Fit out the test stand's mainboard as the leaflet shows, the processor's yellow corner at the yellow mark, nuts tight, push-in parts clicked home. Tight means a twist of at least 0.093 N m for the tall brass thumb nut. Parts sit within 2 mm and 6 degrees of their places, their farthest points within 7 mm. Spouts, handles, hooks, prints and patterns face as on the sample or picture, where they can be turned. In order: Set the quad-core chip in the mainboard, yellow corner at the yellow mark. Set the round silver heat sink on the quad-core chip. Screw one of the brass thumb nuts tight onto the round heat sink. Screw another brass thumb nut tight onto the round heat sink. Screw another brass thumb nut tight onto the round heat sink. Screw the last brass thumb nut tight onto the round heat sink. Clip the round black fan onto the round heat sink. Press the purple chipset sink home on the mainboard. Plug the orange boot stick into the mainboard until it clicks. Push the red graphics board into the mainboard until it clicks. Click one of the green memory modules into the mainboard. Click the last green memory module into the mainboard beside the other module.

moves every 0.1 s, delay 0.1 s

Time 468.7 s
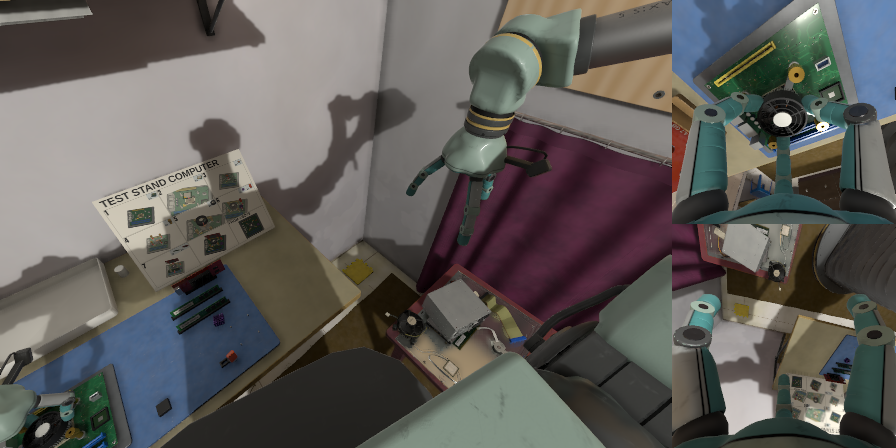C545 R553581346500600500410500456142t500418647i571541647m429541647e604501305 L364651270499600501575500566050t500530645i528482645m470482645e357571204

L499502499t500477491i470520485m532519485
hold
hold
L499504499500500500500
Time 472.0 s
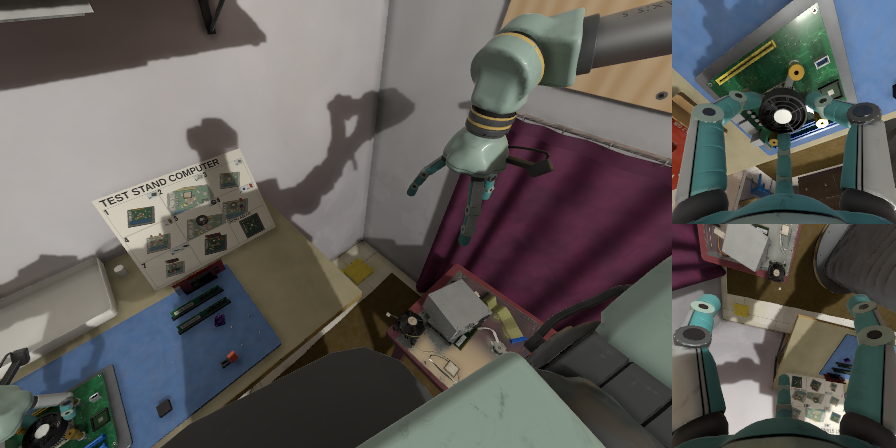C545 R553581345500600500410500456142t500418647i571541647m429541647e606501303 L366650269500600500576500565059t500537646i532481646m467481646e359570202

L500492499i502500500
L501485499
L501482499
L501486499
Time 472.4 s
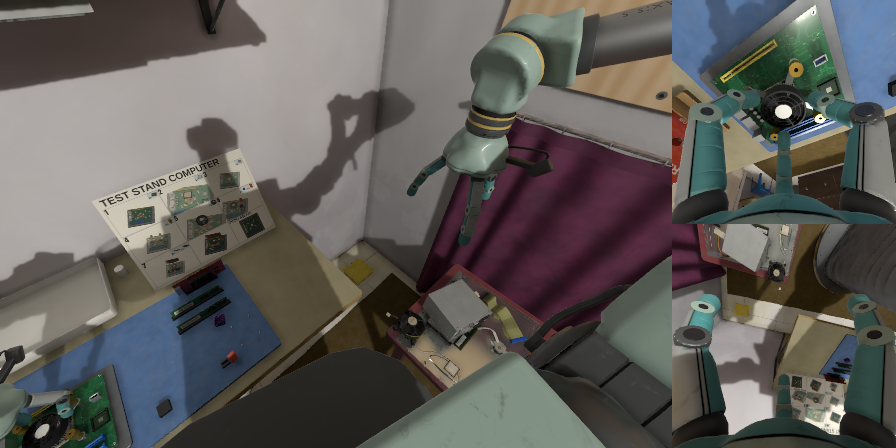C545 R553581345500600500410500456142t500418647i571541647m429541647e606501303 L366647269500600500576500566061t500539646i534480646m467481646e359569202

hold
hold
hold
L501501501500498500500
L507499506500490500500t500492500i492504500m508504500
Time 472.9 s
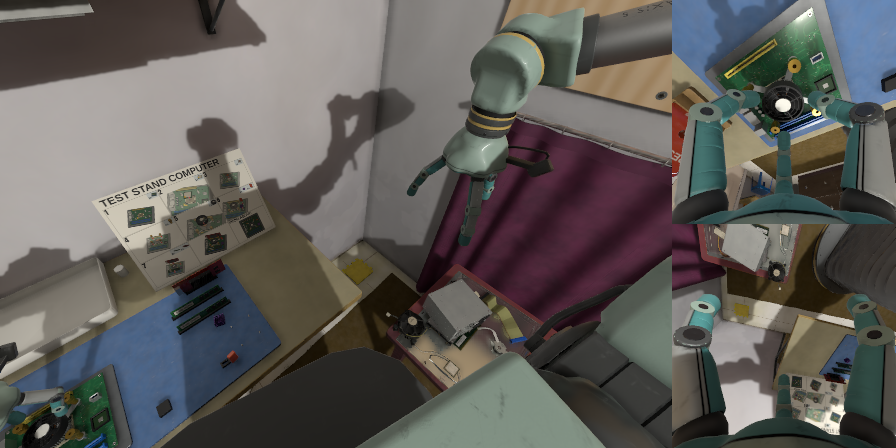C545 R553581345500600500410500456142t500418647i571541647m429541647e606501304 L366644269500600500576500565062t500539646i534480646m467481646e358568201

L515498513500480500500t500489500i490506500m510506500
L525498524500467500500t500489500i490506500m510506500
L534499533500455500500t500495499i492505498m508505498
L542500540500446500500t500499500i498501500m502501500
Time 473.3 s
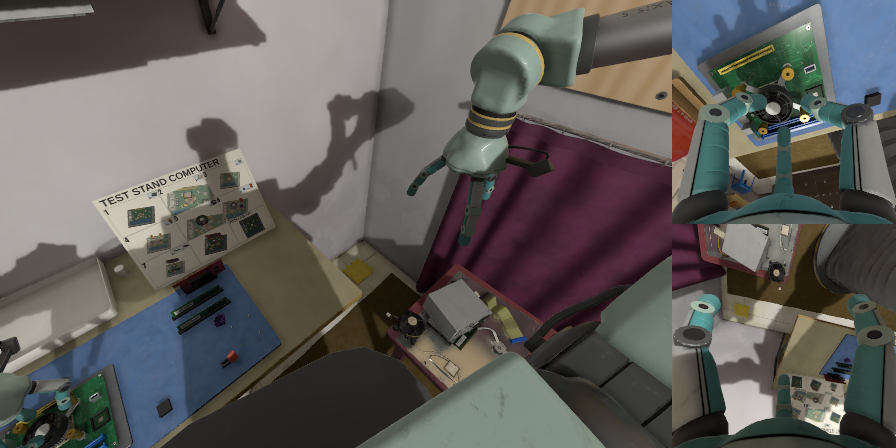C545 R553581345500600500410500456142t500418647i571541647m429541647e606501304 L370643273500600500561500579042t500529646i525485646m475486646e358570205

L546500544500440500500t500495498i493504497m507504497
L548500545500437500500t500485495i482510492m518510492
L548500546500435500500t500500501i499501500m501501500
L549501545500435500500t500494499i492505497m508504497
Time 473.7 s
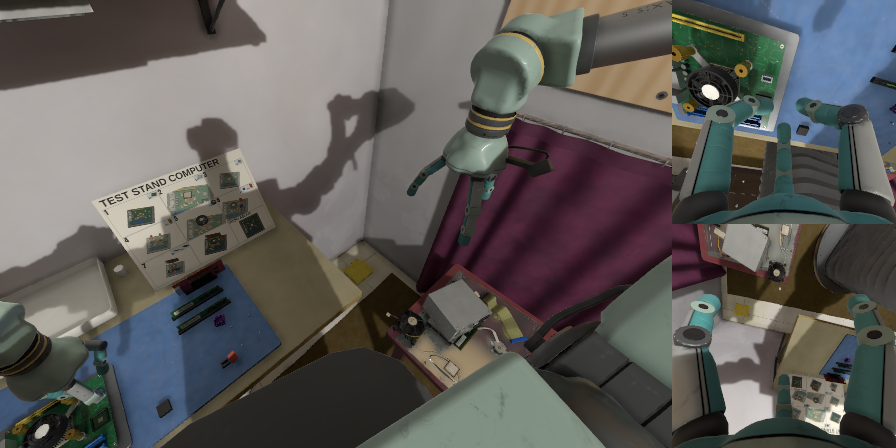C545 R553581345500600500410500456142t500418647i571541647m429541647e606501303 L382643286500600500508500600029t500524645i519489644m481489644e361578222

L548501546501435500500t500508503i510494505m489494505
L549501546501436500500e528518558
L548501546500436500500e527505559
L548500546500436500500t500502501e527492561
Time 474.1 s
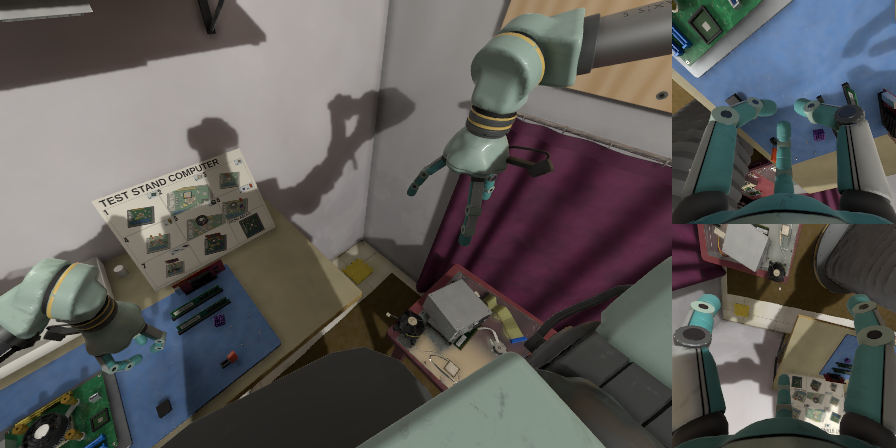C545 R553581345500600500410500456142t500418647i571541647m429541647e606501303 L401643304500600500429500571028t500524646i518489645m482489645e369587241

L547501545500436500500e528486559
L544505542500439501500e531490553
L539511537500444501500e532497544
L527518525500457500500i501500500e526504529
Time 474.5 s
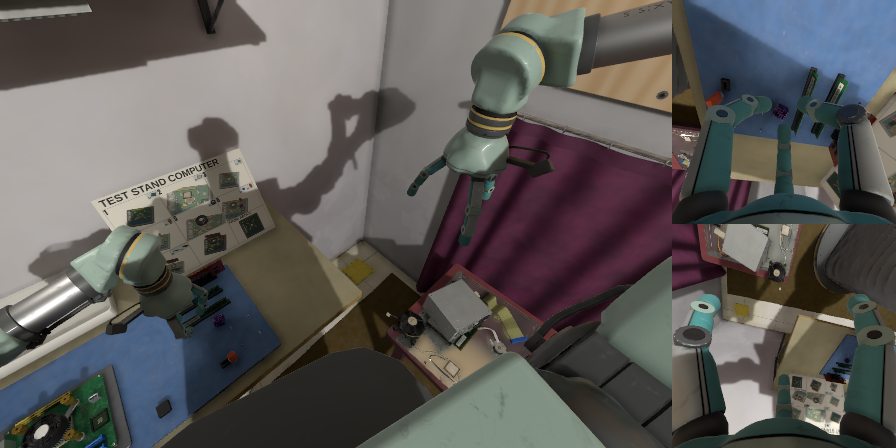C545 R553581345500600500410500456142t500418647i571541647m429541647e606501303 L417643320500600499400500503035t500526646i522487647m478487647e378585261

L515521514501471500500e516505515
L505516504501485500500e507504505
L501509500e502500502
hold
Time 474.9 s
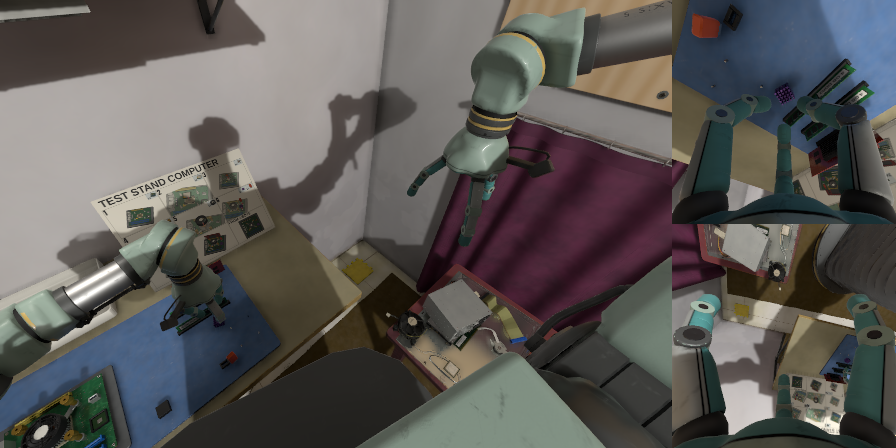C545 R553581345500600500410500457142t500418647i571541647m429541647e606501303 L424649327500600499407500463035t500526647i522487647m478487647e385587268

hold
hold
hold
hold
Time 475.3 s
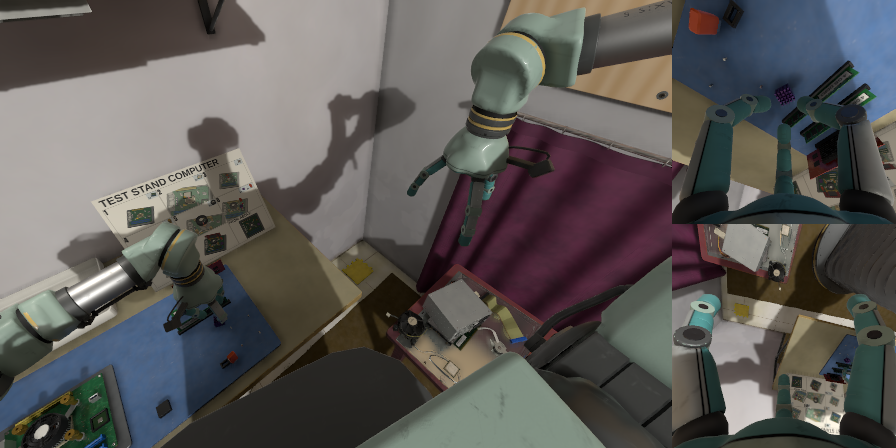C545 R553581345500600500410500456142t500418647i571541647m429541647e606501303 L424650327500600500408500462035t500526647i523487647m478487647e385587268

L499500498
hold
hold
hold
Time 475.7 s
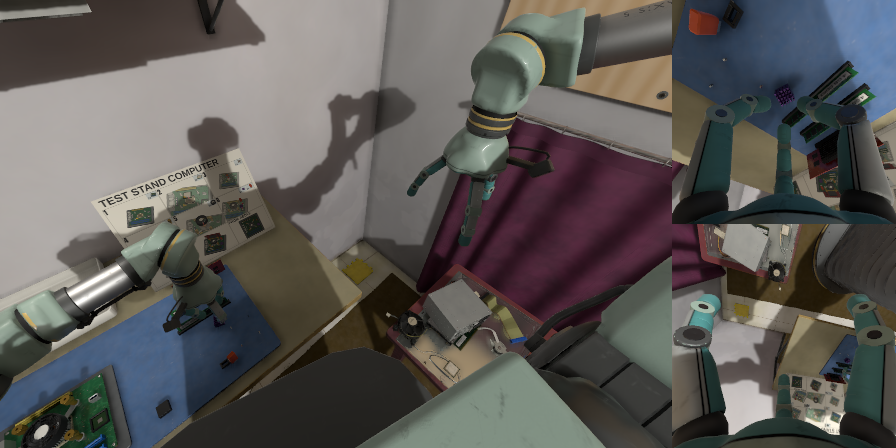C545 R553581345500600500410500456142t500418647i571541647m429541647e606501303 L424650327500600500408500462035t500526647i523487647m478487647e385587268

L499508499500501500500
L499516498500502500500
L499523498
L499523498
L500520498
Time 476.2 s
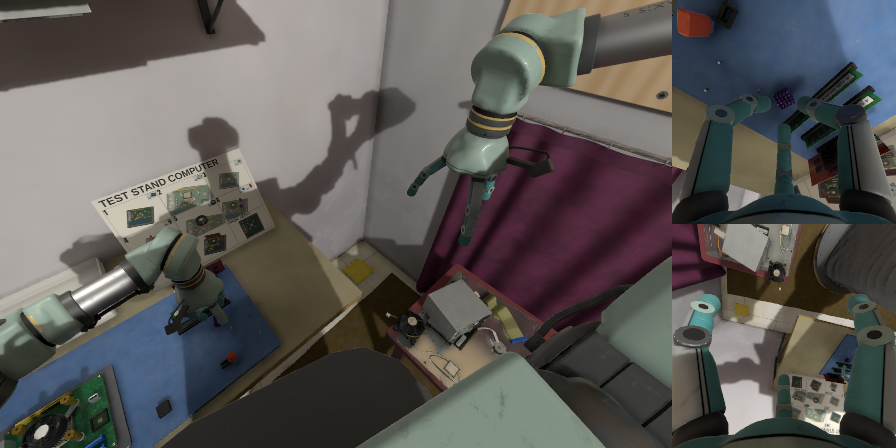C545 R553581345500600500410500456142t500418647i571541647m429541647e606501303 L424654327500600499407500463035t500526647i523487647m478487647e386589268

L500515499
L500510499
hold
hold
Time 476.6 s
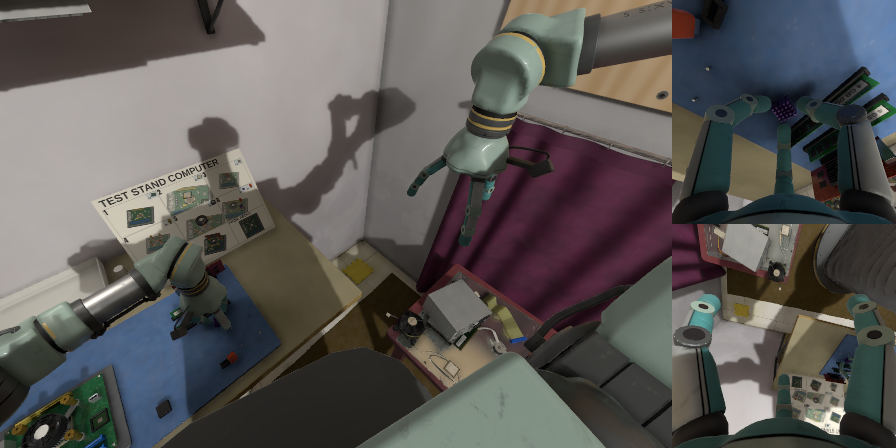C545 R553581345500600500410500456142t500418647i571541647m429541647e606501303 L424660326500600499407500464035t500526647i523487647m478487647e387592267

hold
Lt500496500i496502500m504502500
Lt500495500
Lt500495500i496502500m504502500
Lt500495500i496502500m504502500
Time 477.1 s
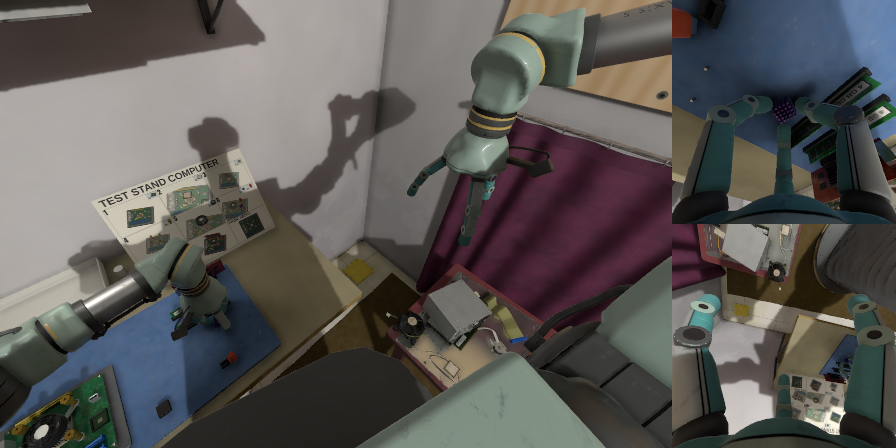C545 R553581345500600500410500456142t500418647i571541647m429541647e606501303 L424660327500600500407500464030t500523647i520489647m480489647e388592267

Lt500496500i495502500m504502500
Lt500495498i493504497m507504497
Lt500488493i483510490m517510490
Lt500481489i475514483m525514483
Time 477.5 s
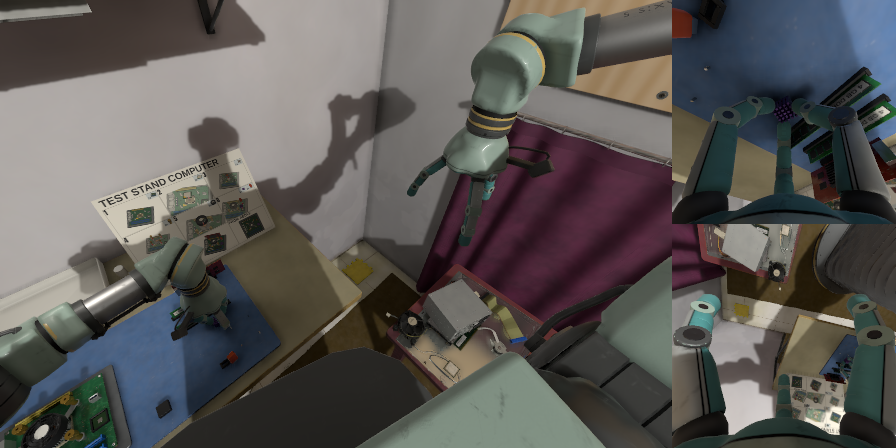C545 R553581345500600500410500456142t500418647i571541647m429541647e606501303 L424660327500600500407500464024t500519647i518490647m482490647e387592267

hold
Li476513484m525513484
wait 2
L500495498
L500488498
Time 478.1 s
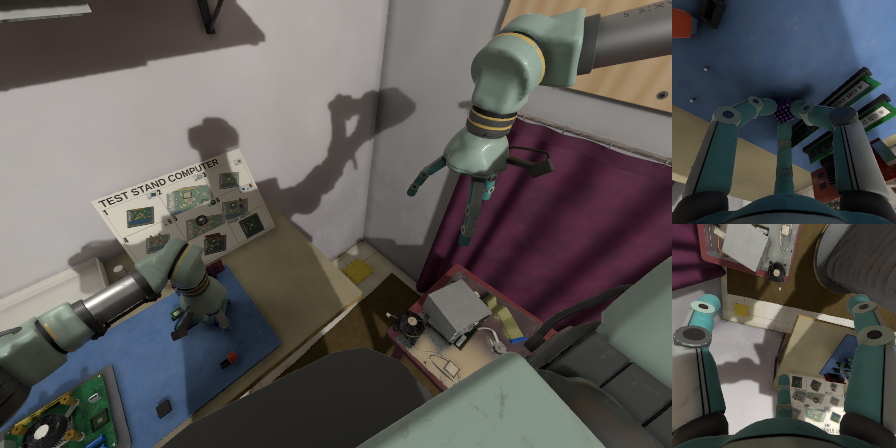C545 R553581345500600500410500456142t500418647i571541647m429541647e606501303 L424660327500600500407500464020t500517645i516491646m484491646e388592267

L499479499
L499472499500502499500
L498465497500507499500
L495462493500515500500
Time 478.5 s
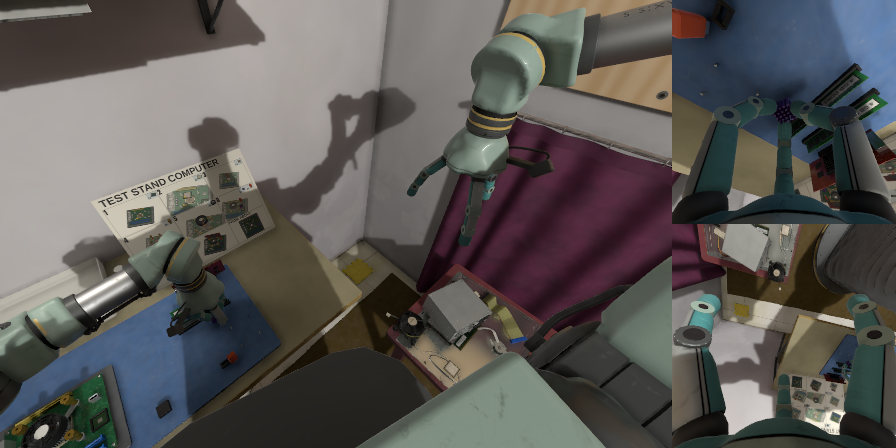C545 R553581345500600500410500456142t500418647i571541647m429541647e606501303 L424654326500600500407500464020t500517645i516491646m484491646e386589267

L487468482500530500500
L477478471500545500500
L468489461500556500500
L464495456500562500500
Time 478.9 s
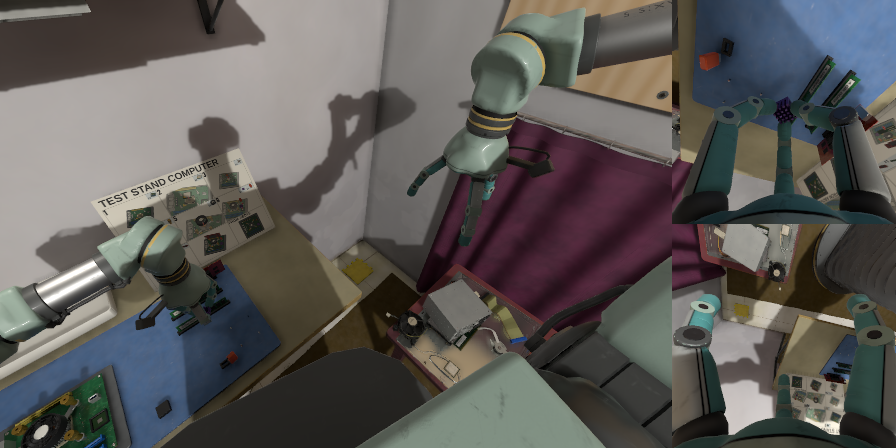C545 R553581345500600500410500456142t500418647i571541647m429541647e606501303 L420642322500600500400500494020t500517645i516491646m484491646e379579264

L463499454500564500500
L464500454500565500500
L464501454499565500500
L464501454499565500500
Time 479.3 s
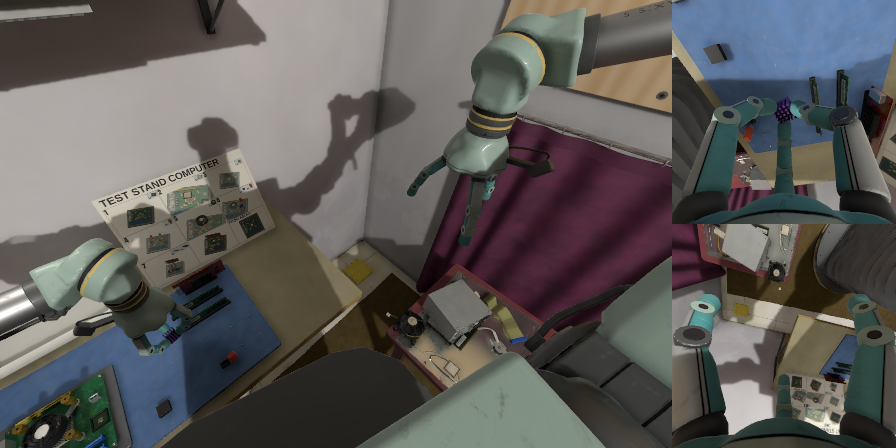C545 R553581345500600500410500456142t500418647i571541647m429541647e606501303 L408641307500600500422499563020t500517645i516491646m484491646e368571250

L463501454499565499500
L463501454500565499500
L463501454500565499500
L464503455500564500500
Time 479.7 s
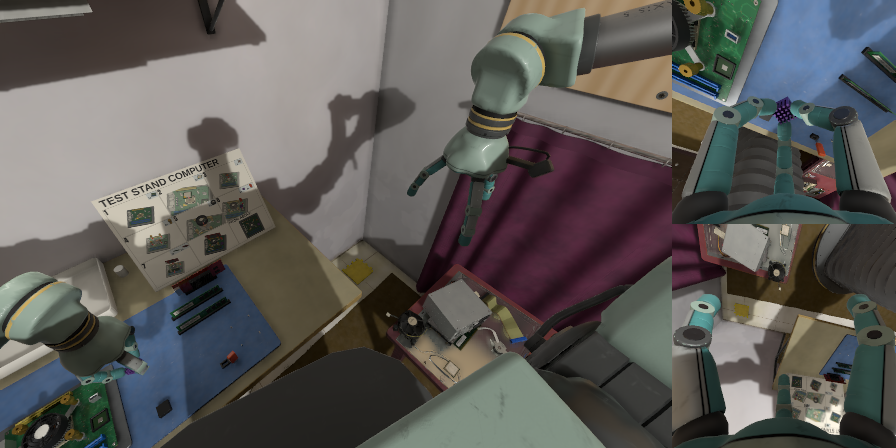C545 R553581345500600500410500456142t500418647i571541647m429541647e606501303 L395641292500600500488500599020t500517645i516491646m484491646e360564233

L467508458500561500500i475512484m525512484
L472514464500556500500
L481522475500542500500
L490527486500526500500
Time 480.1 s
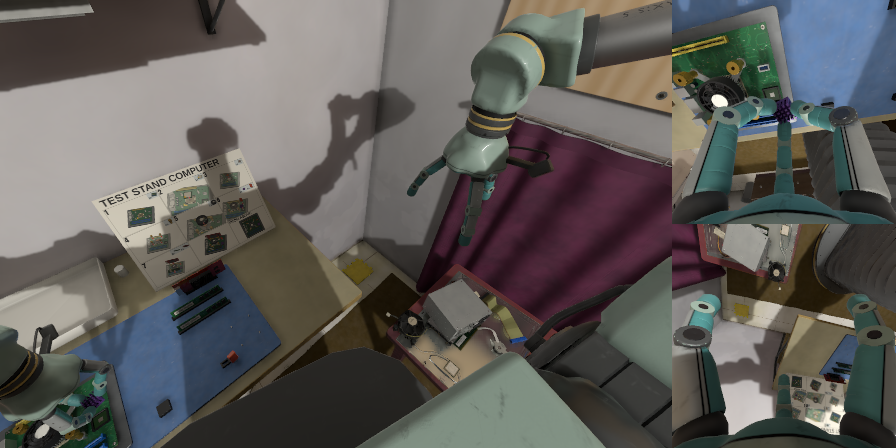C545 R553581345500600500410500456142t500418647i571541647m429541647e606501303 L385642279500600500551500586020t500517645i516491646m484491646e357560217

L497528495500513500500
L500523499
L501515500
hold
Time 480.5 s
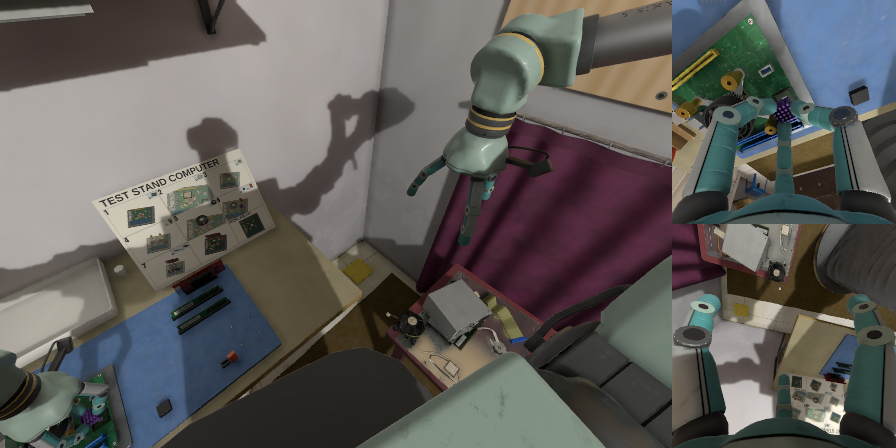C545 R553581345500600500410500456142t500418647i571541647m429541647e606501304 L381651274501600500575500566020t500517645i516491646m484491646e357562216

hold
L500501499
hold
L500501499
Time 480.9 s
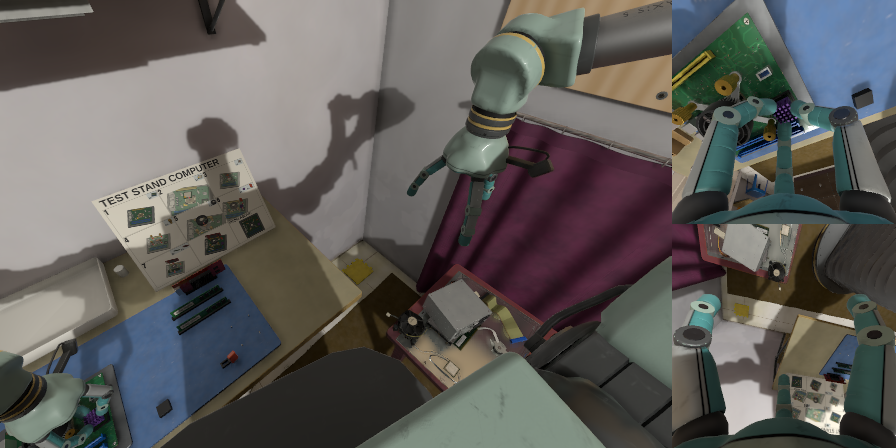C545 R553581345500600500410500456142t500418647i571541647m429541647e606501303 L381654274500600500575500566020t500517645i516491646m484491646e357563216

hold
L501501499500501500500
L501503499t500484492m526511484
L501505499
L500507499
L500508499
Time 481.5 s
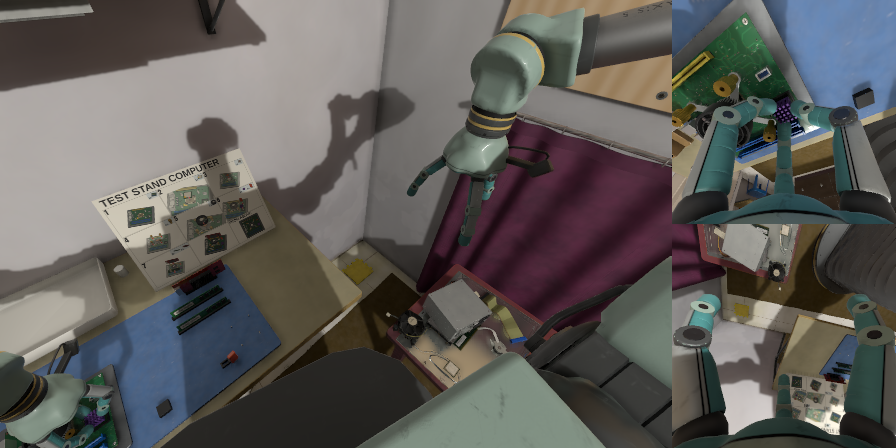C545 R553581345500600500410500456142t500418647i571541647m429541647e606501303 L381654274501600500576500565020t500517645i516491646m484491646e357564216

L501508499
L501508499
L500509499
L500510498
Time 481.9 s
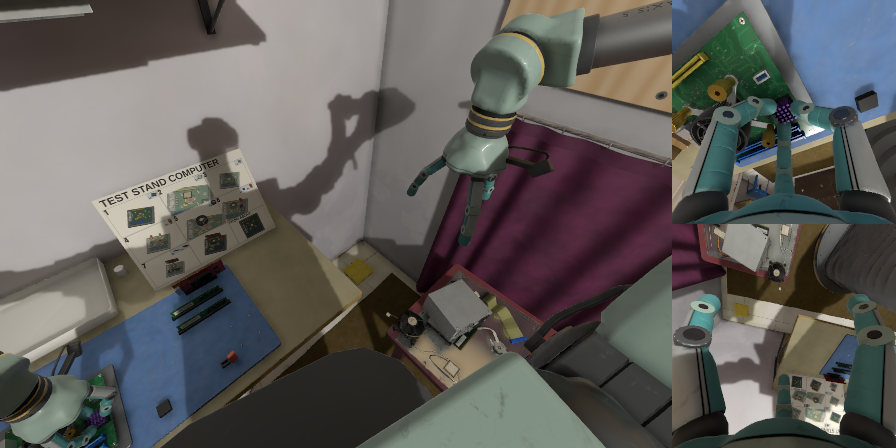C545 R553581345500600500410500456142t500418647i571541647m429541647e606501303 L381656274500600500576500565020t500517645i516491645m484491645e357565217

L500513498
L500515498
L499516498t500483491i476514485m524514485
L499518498
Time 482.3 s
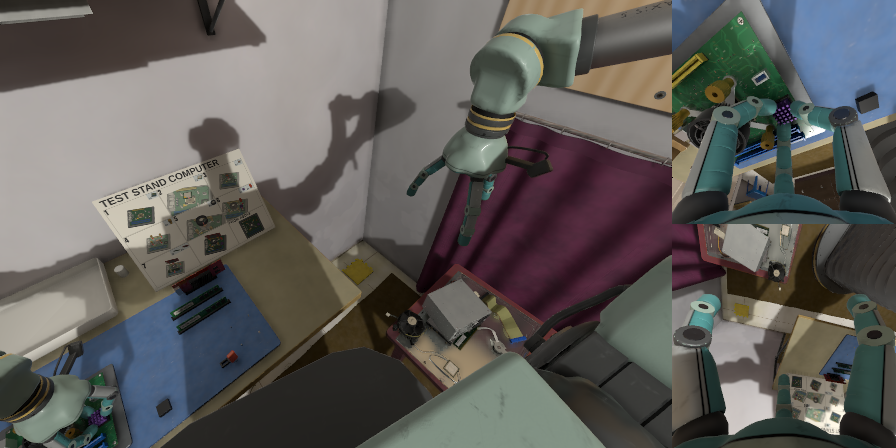C545 R553581345500600500410500456142t500418647i571541647m429541647e605501304 L381657275500600500576500565020t500516644i516491645m484491645e357565218

L499520498
L499522497
L498502499500500500500
L498502498
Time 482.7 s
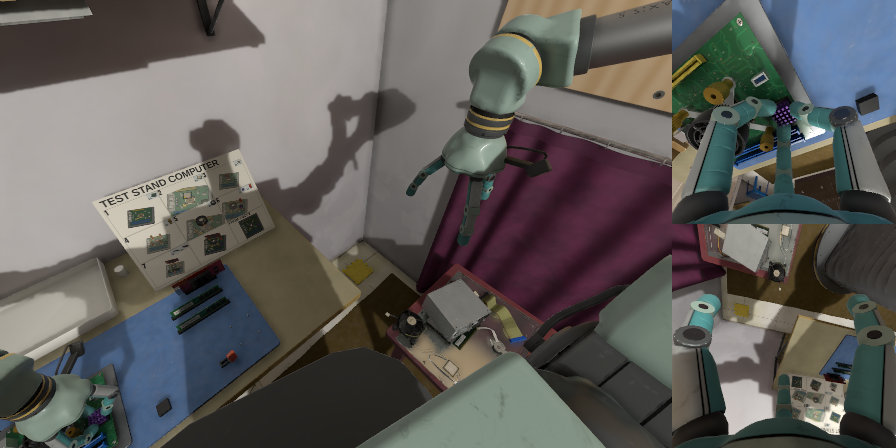C545 R553581346500600500410500456142t500418647i571541647m429541647e604501305 L380657276500600501576500565019t500515644i516490644m484490644e356566219

hold
hold
hold
L499504499
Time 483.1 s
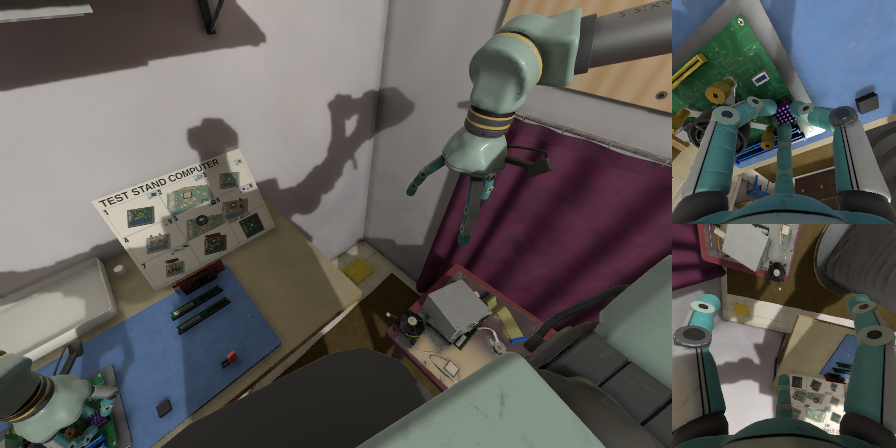C545 R553581345500600500410500457142t500418647i571541647m429541647e606501304 L381657274500600500576500565020t500516644i516491645m483491645e358565217

L499504498500500500500
L499503498
L499502498
L499501498
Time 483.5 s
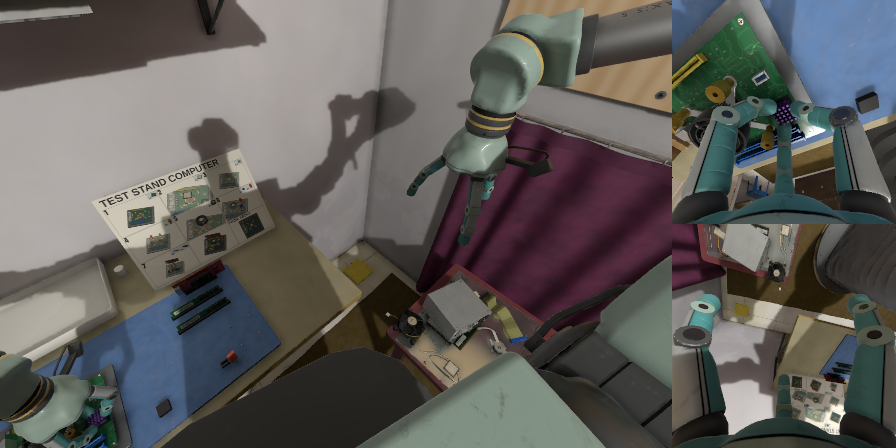C545 R553581345500600500410500456142t500418647i571541647m429541647e606501304 L381657275500600500576500565020t500516644i516491645m484491645e357565217

L499500498
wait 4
L500500499
hold
hold
Lt500491496i487507494m513507494
Lt500501500i499500500m501500500
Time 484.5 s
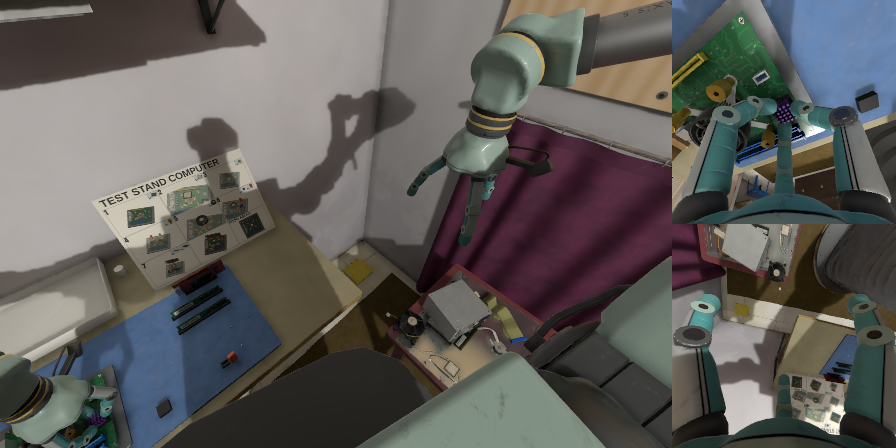C545 R553581345500600500410500456142t500418647i571541647m429541647e606501303 L381656274500600500576500565021t500517645i517491646m483491646e358565217

Lt500501500i501499500m499499500
Lt500502500i502499500m498499500
Lm499499499
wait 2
L500500499
L500498499
L500495499
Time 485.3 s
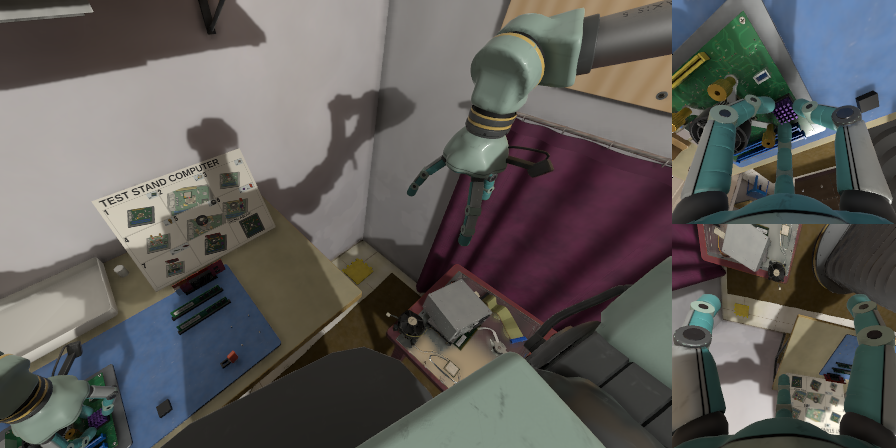C545 R553581345500600500410500456142t500418647i571541647m429541647e606501303 L381656274500600500576500565026t500520646i519490646m481490645e358565217

L500488499
L500481499
L500476499t500501500i500499500m499499501
L501475499t500503500i501498500
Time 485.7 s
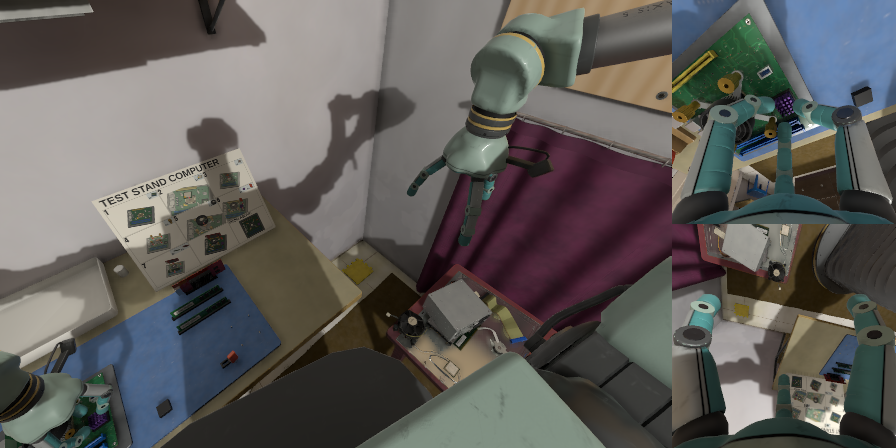C545 R553581345500600500410500456142t500418647i571541647m429541647e606501303 L381651274500600500576500565026t500520645i519490646m481490645e357563215

L501480499t500503501m498498501
L501488499t500503501i502498501
hold
hold
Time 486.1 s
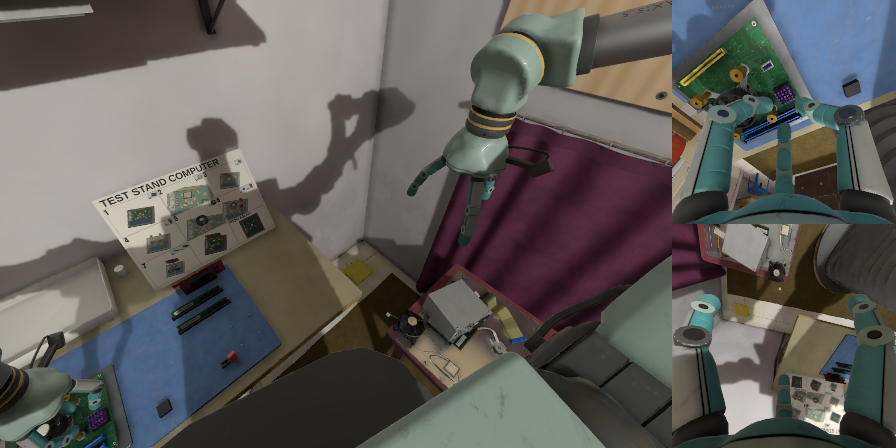C545 R553581345500600500410500456142t500418647i571541647m429541647e606501303 L381645274500600500576500565031t500523646i520489646m480488646e357560214

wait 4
L501501500
hold
hold
hold
